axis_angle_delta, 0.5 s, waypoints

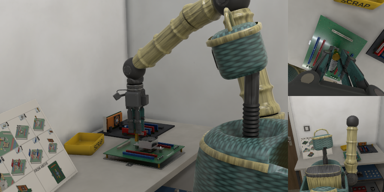R 630 -299 111, 0 0 -100, 24 -97 0, 22. Base. Camera -400 1155 642, 55 -81 -22, -83 -56 -3

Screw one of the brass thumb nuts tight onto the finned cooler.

position: 0.0 0.0 0.2; gripper: 2.0
